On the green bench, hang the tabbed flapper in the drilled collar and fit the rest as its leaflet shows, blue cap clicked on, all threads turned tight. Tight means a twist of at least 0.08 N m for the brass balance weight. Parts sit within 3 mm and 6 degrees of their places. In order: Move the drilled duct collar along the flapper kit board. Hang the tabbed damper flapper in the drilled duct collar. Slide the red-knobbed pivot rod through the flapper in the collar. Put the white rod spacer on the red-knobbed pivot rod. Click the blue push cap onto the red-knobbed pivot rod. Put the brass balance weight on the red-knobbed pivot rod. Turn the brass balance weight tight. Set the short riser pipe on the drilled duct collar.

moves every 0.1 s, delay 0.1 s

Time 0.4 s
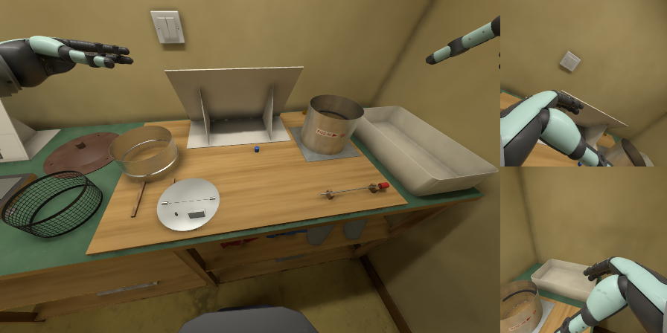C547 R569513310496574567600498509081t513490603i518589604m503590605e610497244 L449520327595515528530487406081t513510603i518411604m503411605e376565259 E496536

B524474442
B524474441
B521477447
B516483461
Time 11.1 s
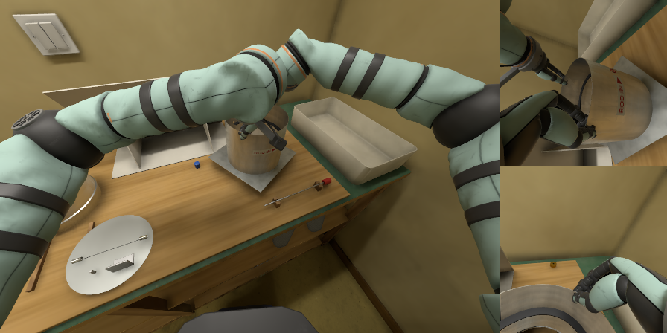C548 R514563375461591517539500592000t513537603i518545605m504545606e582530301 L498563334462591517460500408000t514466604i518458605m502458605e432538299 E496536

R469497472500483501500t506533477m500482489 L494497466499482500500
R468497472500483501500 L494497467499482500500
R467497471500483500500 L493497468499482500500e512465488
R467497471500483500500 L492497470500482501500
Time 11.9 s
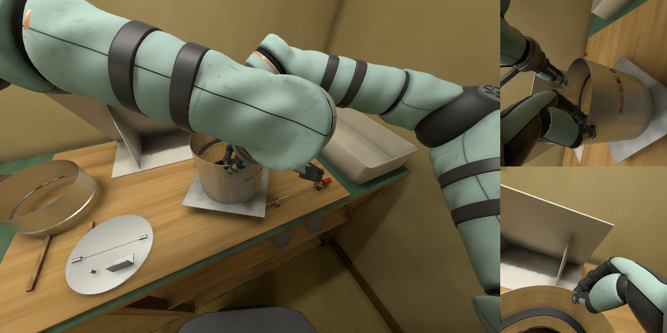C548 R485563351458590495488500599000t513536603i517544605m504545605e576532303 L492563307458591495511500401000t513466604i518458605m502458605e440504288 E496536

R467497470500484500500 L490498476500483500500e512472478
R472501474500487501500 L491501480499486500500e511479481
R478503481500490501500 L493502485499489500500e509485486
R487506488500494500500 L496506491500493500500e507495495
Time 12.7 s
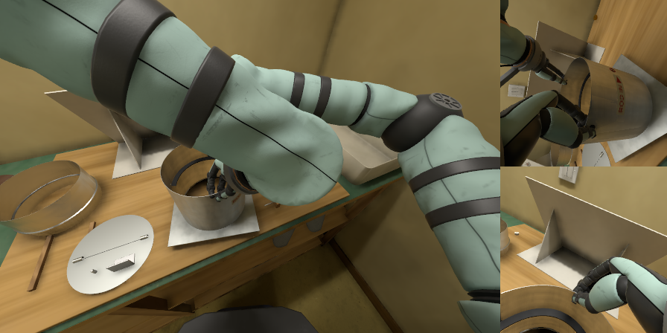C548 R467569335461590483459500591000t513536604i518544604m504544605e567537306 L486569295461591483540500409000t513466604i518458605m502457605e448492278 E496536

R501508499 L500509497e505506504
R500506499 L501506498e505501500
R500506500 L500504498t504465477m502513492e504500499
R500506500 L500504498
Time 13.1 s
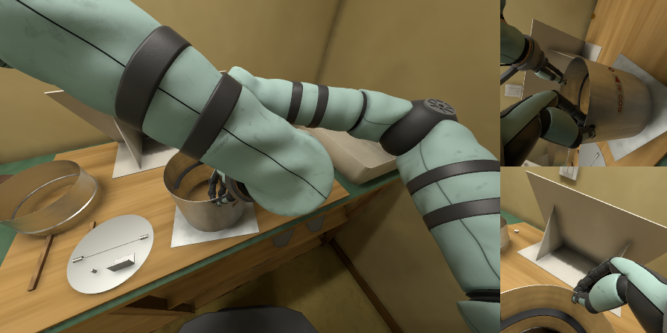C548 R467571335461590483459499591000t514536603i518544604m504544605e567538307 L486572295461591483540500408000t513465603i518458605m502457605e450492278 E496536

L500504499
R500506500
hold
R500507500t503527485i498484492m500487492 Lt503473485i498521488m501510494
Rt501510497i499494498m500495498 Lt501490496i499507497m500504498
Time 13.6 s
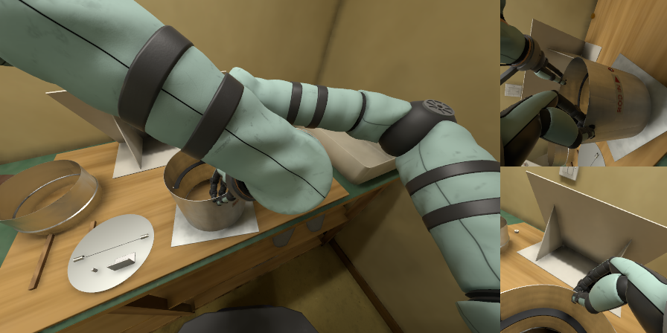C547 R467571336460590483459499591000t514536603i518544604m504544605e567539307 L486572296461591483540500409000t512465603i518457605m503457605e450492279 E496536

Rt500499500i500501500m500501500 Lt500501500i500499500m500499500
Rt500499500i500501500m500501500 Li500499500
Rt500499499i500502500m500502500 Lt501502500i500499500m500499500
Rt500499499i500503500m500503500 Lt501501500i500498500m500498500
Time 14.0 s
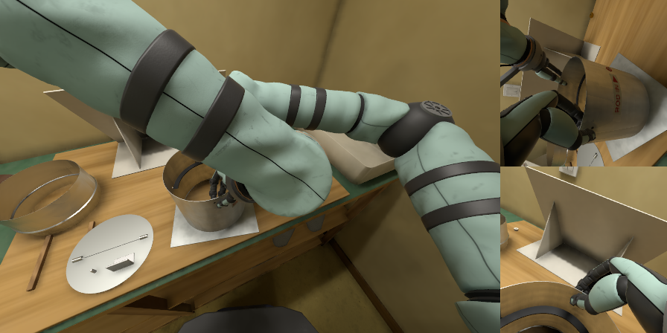C548 R467573335461590483459500591001t514532604i518545605m504545605e567539306 L486573295461591482540499409000t511468604i517455606m503455605e451492278 E496536

Rt499496499i500506500m500506500 Lt501505500i500493500m500493500
Rt499488500i500512500m500511500 Lt501511500i500486499m500488500
Rm500511500 Lm500488500
Rt499492501i500507501m499507500 Lt500508501i500492500
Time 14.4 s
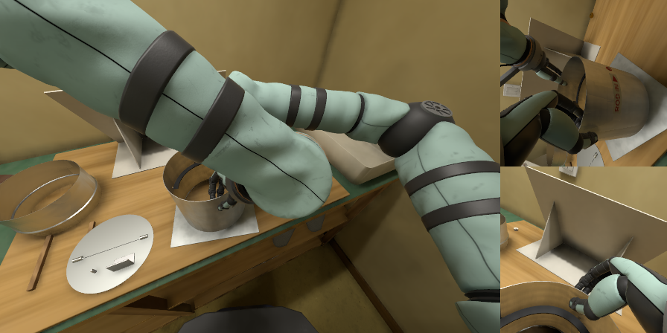C548 R467573335461590483459500591019t513524604i518555605m504555605e567539306 L486573295462591482540499408019t513476604i517444605m503445605e451492278 E496536

Rm499503500
hold
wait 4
R500498499
R500497499 L500498499
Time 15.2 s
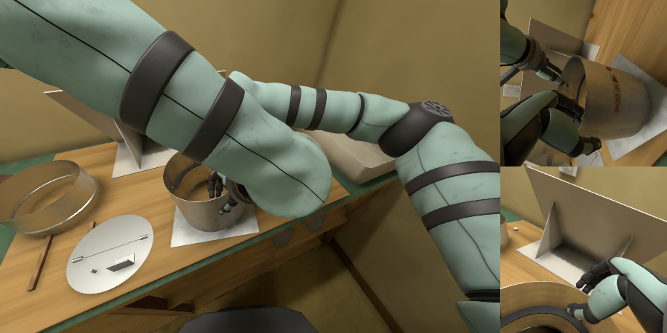C548 R467573335461590483459500591025t513520605i518558606m503558605e567539306 L486573295462591482540499408027t512480605i517441605m503441605e451492278 E496536

R500496499 L500496499
R500491499 L500491499
R499485499 L499485498
R499479498 L499479498
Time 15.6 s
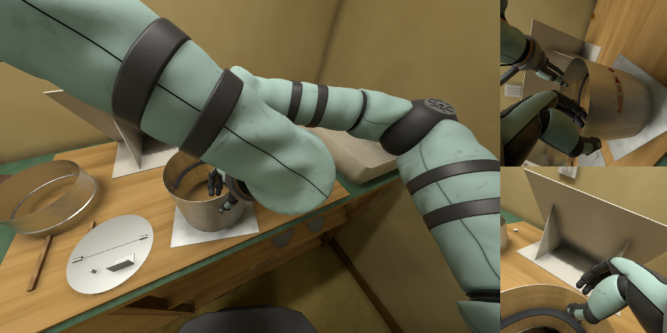C548 R467570335461590483459500591025t513520605i518558606m503558605e567538306 L487571295462591483540499408027t512480605i517441605m503441605e450491277 E496536

R500477498 L500477499
R500482499 L500482499
R500488499 L500488499
R500494499
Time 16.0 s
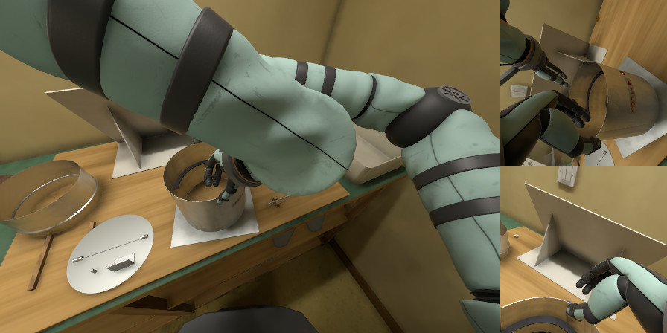C548 R467562336461590483459500591025t513520605i518558606m503558605e566533306 L487562295462591482540499408027t512480605i517441605m503441605e448486272 E496536

hold
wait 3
R500499499
L500499499
hold
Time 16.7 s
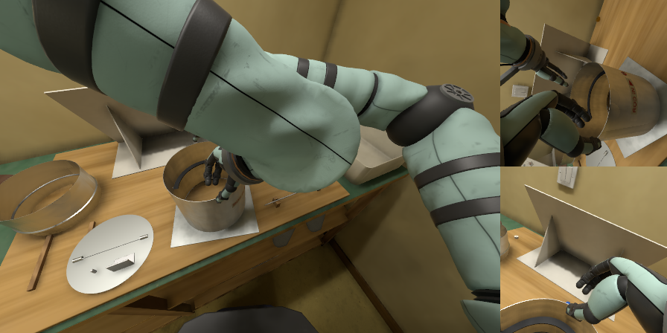C548 R467562336461590483459500591025t513520605i518558606m503558605e567533306 L487562295462591482540499408027t512480605i517441605m503441605e448486272 E496536

hold
R500494499 L496497496
R500489499 L491494492
R499482498 L485489486
R499478498 L478485480e477491488
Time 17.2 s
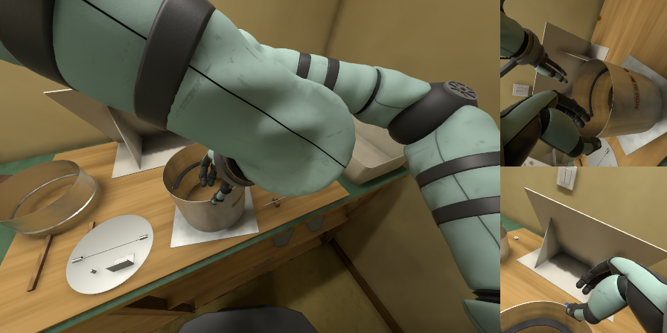C548 R467559335461590483459500591025t513520605i518558606m503558605e566532305 L484561293462591483540499408027t512480605i517441605m503441605e446485271 E496536

R499480498 L472482476e471489484
R499486499 L470481476e467489480
R500493499 L470483483500499497500e461496483
L472489495500499493500
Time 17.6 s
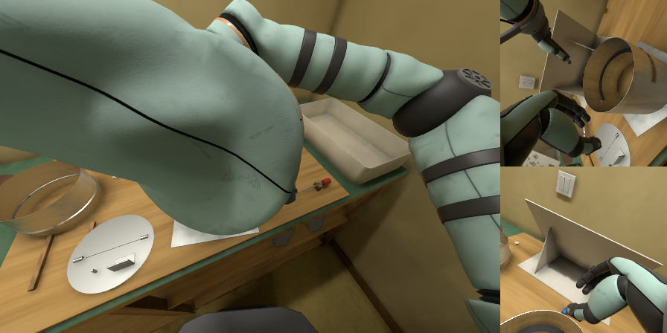C548 R467552336461590483459500591025t513520605i518558606m503558605e565527305 L471553283464592483540499408027t512480605i517441605m503441605e429480262 E496536

R500498500 L474496513500500486500
L476502527501500480500
L476505535501498476500
L476504537502497474500
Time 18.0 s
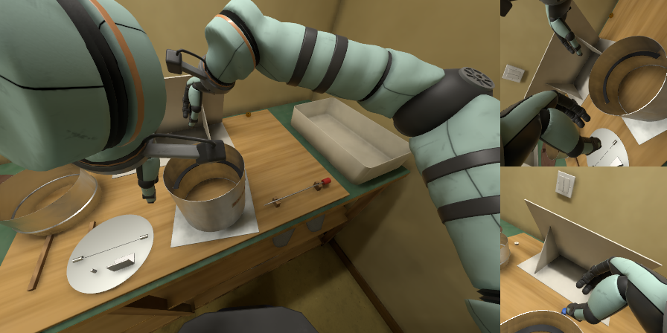C548 R467552336461590483459500591025t513520605i518558606m503558605e566527304 L461554293492598483539488409027t512480605i517441605m503441605e403492261 E496536

L476500534504497473500
L476496529506497472500
L475491524507496473500
L474486519507495473500
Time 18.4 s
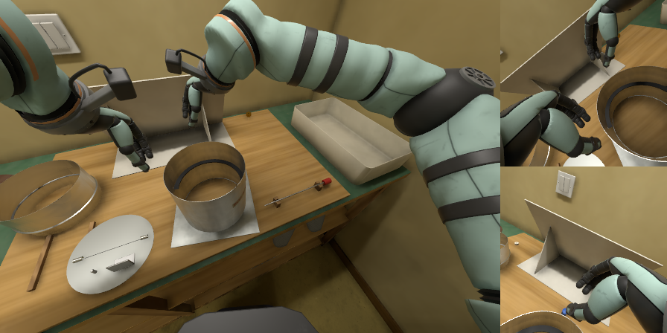C548 R467552336461590483459500591025t513520605i518558606m503558605e566527304 L451553307533594490537478410027t512480605i517441605m503441605e382510251 E496536

L474482514508494474500
L474480510510494476500
L476480507511495479500
L480481505511495482500
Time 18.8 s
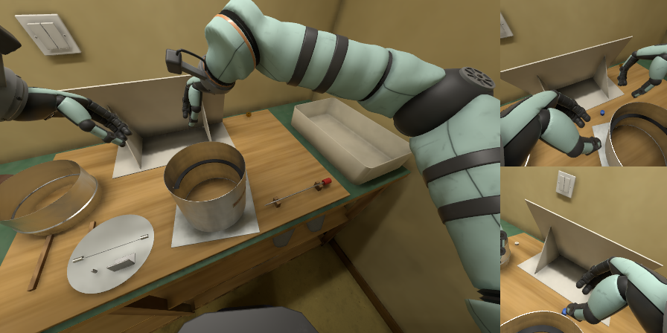C548 R468552336461590483459500591025t513520605i518558606m503558605e566527304 L441545313565576505535477409027t512480605i517441605m503441605e372520234 E496536

L486486503509496488500
L492491501506497493500
hold
hold
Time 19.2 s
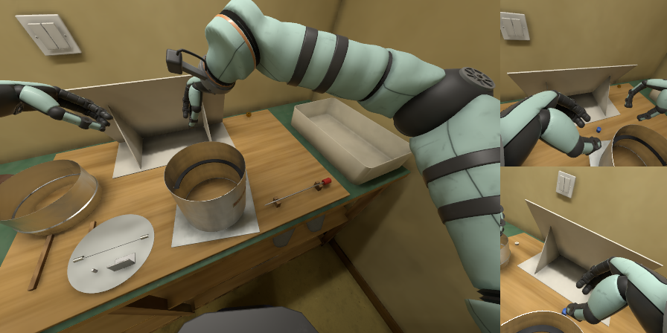C548 R468552336461590483459500591025t513520605i518558606m503558605e566527305 L436541315573566515537480409027t512480605i517441605m503441605e371522227 E496536

L501498499500500500500
hold
hold
hold
R502498499 L503499499
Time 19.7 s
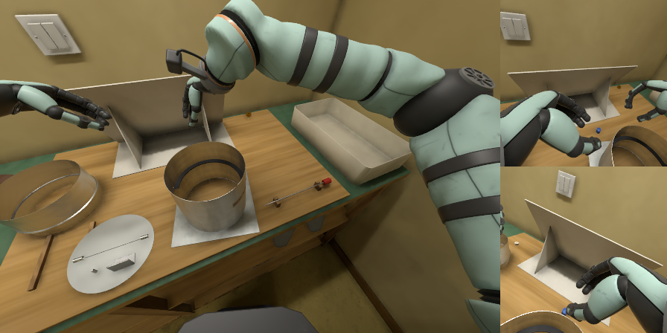C548 R468552336461590483459500591025t513520605i518558606m503558605e566527305 L436541315573566515537480409027t512480605i517441605m503441605e371522226 E496536

hold
L503498499
R502499499 L502498499
hold
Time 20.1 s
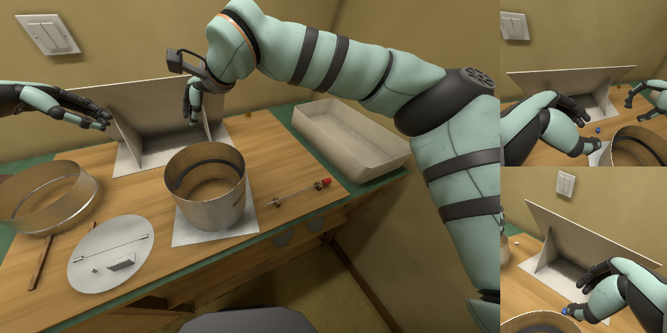C548 R468552336461590483459500591025t513520605i518558606m503558605e566527304 L437541315573566515537480409027t512480605i517441605m503441605e371522227 E496536

hold
B500500503
B500502511
B500504523
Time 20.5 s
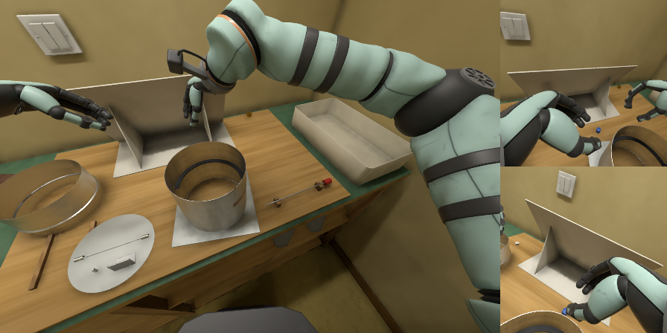C548 R468552336461590483459500591025t513520605i518558606m503558605e567527304 L437541315573566515537480409027t512480605i517441605m503441605e371522227 E496536

B500506535
B501509547
B501511557
B500512564
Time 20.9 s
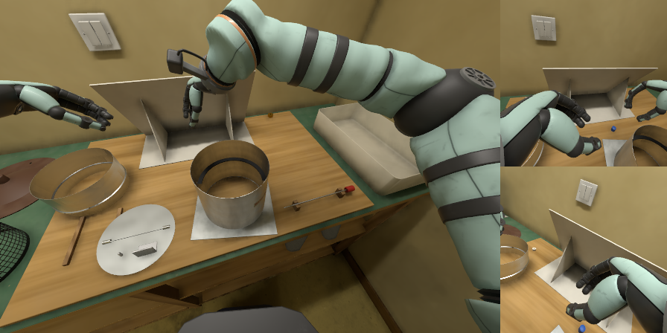C548 R468552336461590483459500591025t513520605i518558606m503558605e566527304 L437541315573566515537480409027t512480605i517441605m503441605e371522227 E496536

B500512570
B500513573
B500514576
B500514576
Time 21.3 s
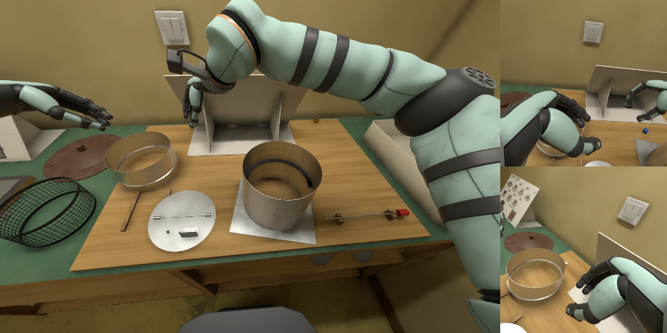C548 R468552336461590483459500591025t513520605i518558606m503558605e566527304 L437541315573566515537480409027t512480605i517441605m503441605e371522227 E496536

B500513573
B500512568
B500511561
B500510552
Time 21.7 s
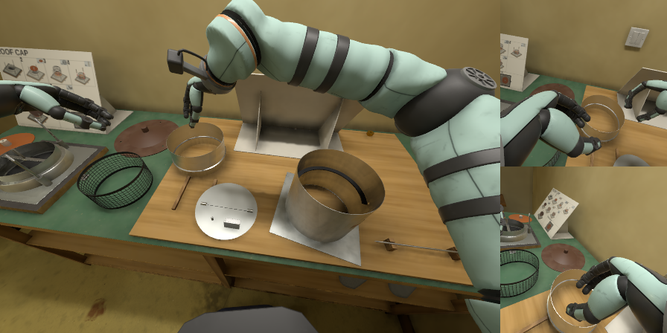C548 R468552336461591483459500591025t513520605i518558606m503558605e570527303 L437541315574566515537480409027t512480605i517441605m503441605e373522230 E496536

B500508543
B501506532
B501503519
hold
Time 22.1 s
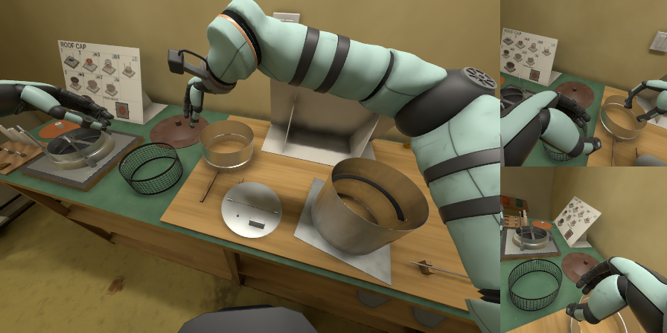C548 R468552336461591483459500591025t513520605i518558606m503558605e567527305 L437541315574566515537480409027t512480605i517441605m503441605e372522227 E496536

hold
hold
hold
hold
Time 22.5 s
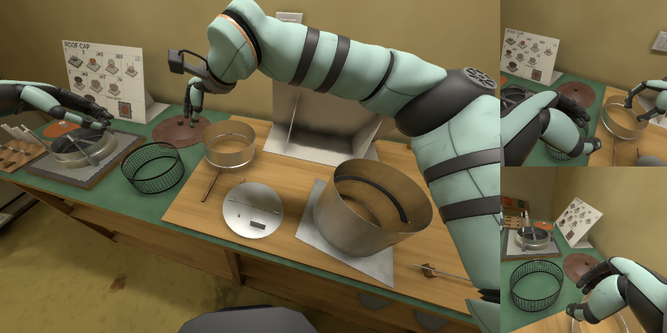C548 R468552336461590483459500591025t513520605i518558606m503558605e566527304 L437541315573566515537480409027t512480605i517441605m503441605e371522227 E496536

hold
hold
R502498499
hold
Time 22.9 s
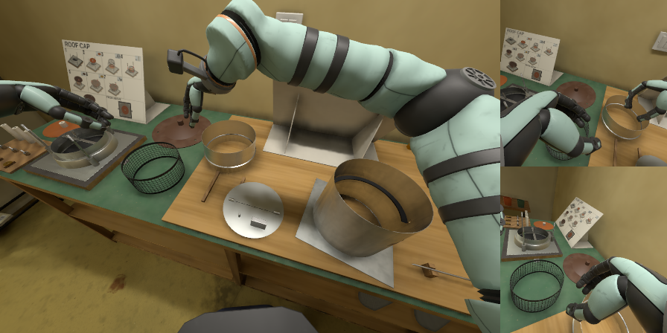C548 R468552336461590483459500591025t513520605i518558606m503558605e566527304 L437541315573566515537480409027t512480605i517441605m503441605e371522227 E496536

hold
E497501
E478510
E449523
E419537
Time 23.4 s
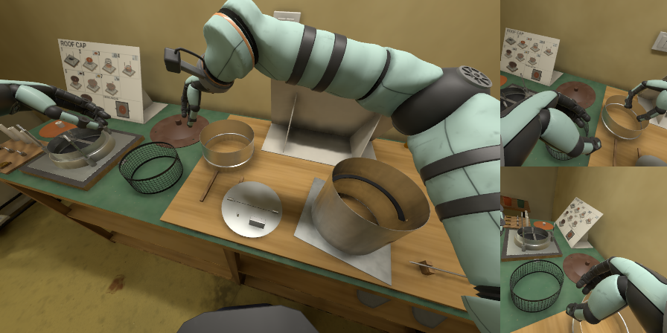C548 R465552335461590482457500590025t513520605i518558606m503558605e565527306 L435540314573566517539480410027t512480605i517441605m503441605e371522224 E495537

E405543
E412540
E439528
hold
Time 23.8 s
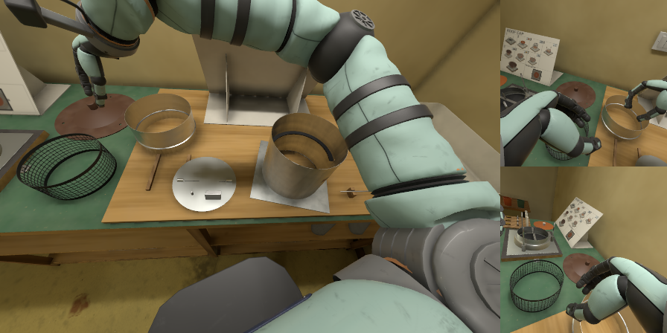C556 R430550319470590470428500570025t513520605i518558606m503558605e534525326 L409538288563566541568480429027t512480605i517441605m503441605e381520182 E474546

hold
hold
hold
hold
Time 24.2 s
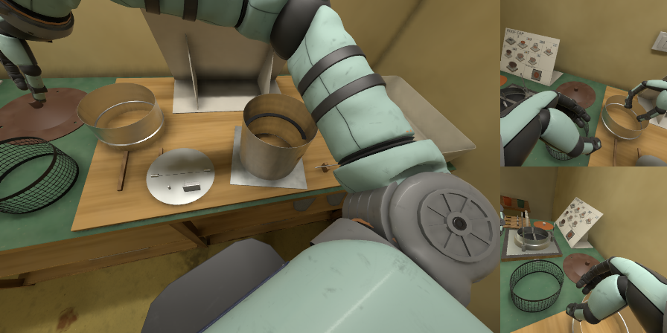C558 R421549311474590466421500561025t513520605i518558606m503558605e523524330 L404537278558566548575480437027t512480605i517441605m503441605e387519170 E468549

hold
R507502498501502499500
R514508495502505496500
R525515491505508493500
R535522487507512490500
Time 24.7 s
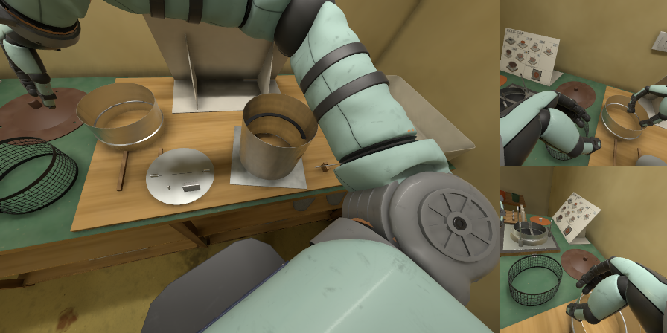C558 R425552310476592470424501565025t513520605i518558606m503558605e524523330 L404537278558566548575480437027t512480605i517441605m503441605e387519169 E468549

R542528485508515488500
R545531484508517486500
R547532483509517485500
R547532483509517485500
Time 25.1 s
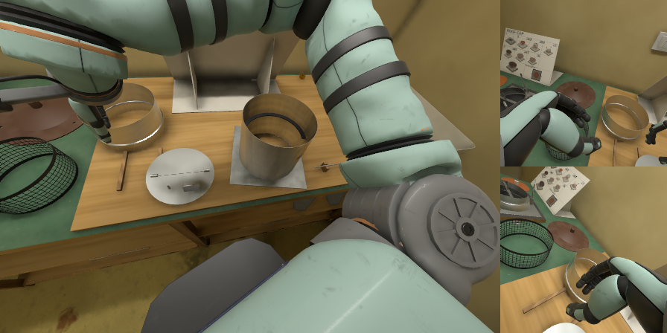C558 R443565304487598486442504581025t513520605i518558606m503558605e527516329 L404537278558566548575480437027t512480605i517441605m503441605e387519170 E468549

R547533484509517484500
R546532484509517484500
R543530485508516486500
R538526487507515488500
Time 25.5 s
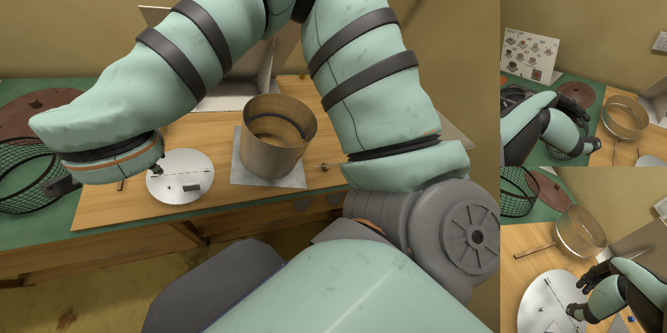C558 R466581297509600501468502595025t513520605i518558606m503558605e519509323 L404537278558566548575480437027t512480605i517441605m503441605e387519170 E468549

R528519490505511490500e480506492
R518511494503506493500
R510505497502503497500
hold
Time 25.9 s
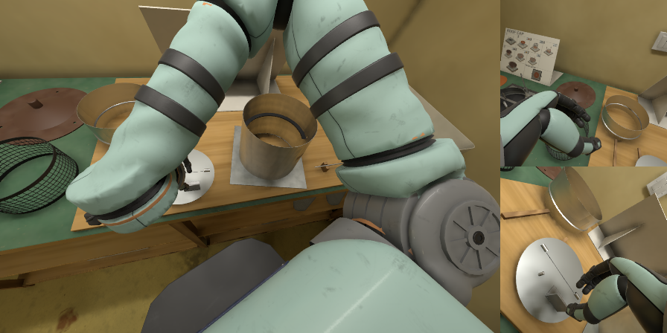C558 R474587294519598504479500598025t513520605i518558606m503558605e514511321 L404538278558566548575480437027t512480605i517441605m503441605e387519170 E468549

hold
hold
R501501499t500502500i500498500
R501504499t501512497i499492498m500497499
R501509500500500499500t500503500i500497500m500498500
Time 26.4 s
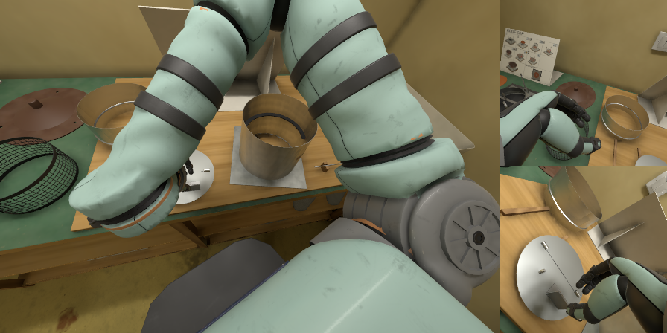C558 R474588294519598505479499598024t513521605i518557606m503558605e513511320 L404538278558566548575480437027t512480605i517441605m503441605e387519170 E468549

R501513500t500507498i500495498m500498499
R501515499t502517494i500489496m500494498
R501514499t500500501i500499501m500496501
R501511499t499497502i500501502
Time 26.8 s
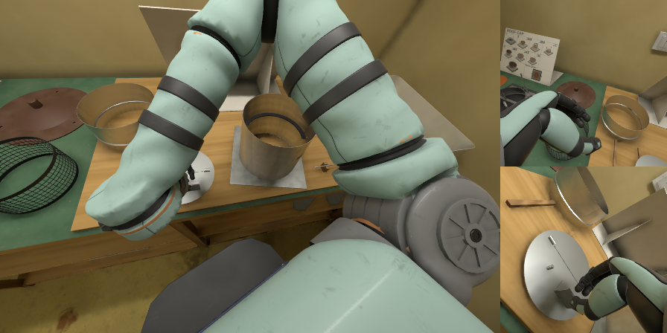C558 R474595294520598505479499598002t514535601i518547603m503553604e509516320 L404538278558566548575480437027t512480605i517441605m503441605e387519170 E468549

R501507500t499489503i500502502m500498501
R502503500i500503500m500495500
Rm500494500
Rm500495500
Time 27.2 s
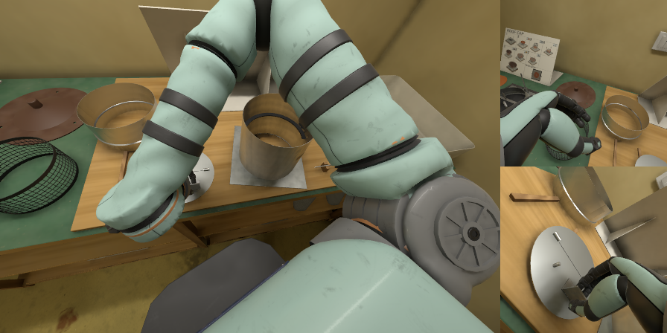C558 R474598294520598505479499598012t513525604i518551605m503550605e509518320 L404538278558566548575480437027t512480605i517441605m503441605e387519170 E468549

Rm500494499
Rt500502500i500499500m500498499
Rt502518494i499489496m501495497
R501498500t504532485i499480491m501491494
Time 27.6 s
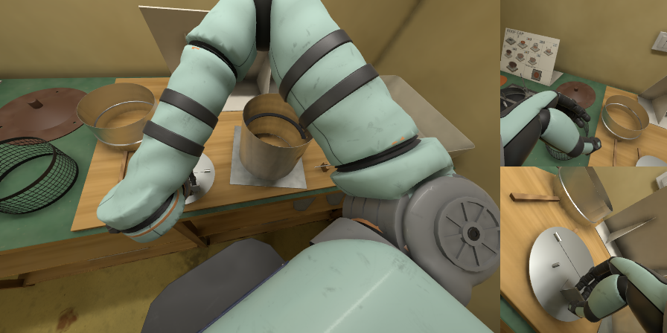C558 R474598294520598505479499598010t513526604i518552605m503545605e509518320 L404538278558566548575480437027t512480605i517441605m503441605e387519170 E468549

R501497500t505535479i499477488m501488493
R501494500t504528483i499483491m500487493
R501490499i498482491m501487493
R501483499t504528483m501487493
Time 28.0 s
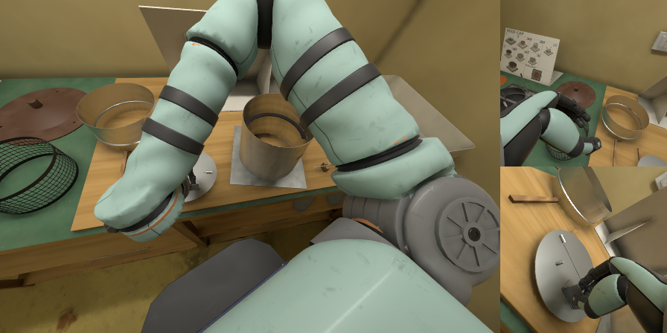C558 R474596294520598505479499598000t514535601i517545603m504543604e509516320 L404538278558566548575480437027t512480605i517441605m503441605e387519170 E468549

R502476500t503529482i499480489m501486492
R502470500e512484500
R501469499
R501475499t503528483i499478487m501486492
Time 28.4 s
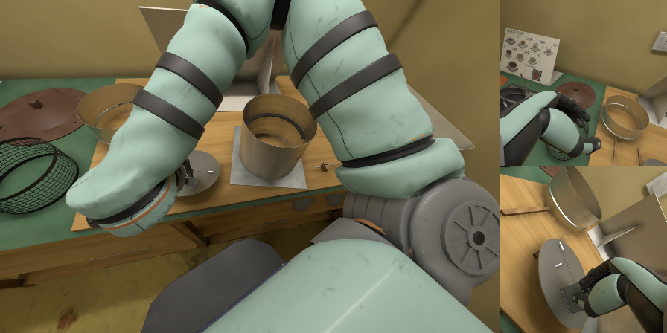C558 R474586294520598505479500598000t515536601i517546604m503543604e513511320 L404538279558566548575480437027t512480605i517441605m503441605e387519170 E468549

R501483500
R501491500
hold
hold
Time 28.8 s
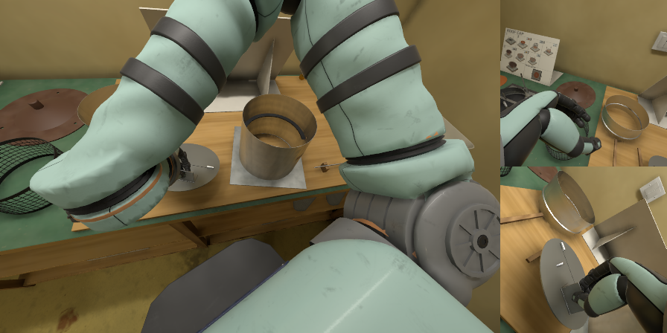C558 R474580294520598505479500598000t515536601i517546604m504542605e516506319 L403538279558566548575480437027t512480605i517441605m503441605e387519170 E468549

Rt501527483m501486491
hold
R500496499500503500500
R499493499500506500500
R496488498500512500500
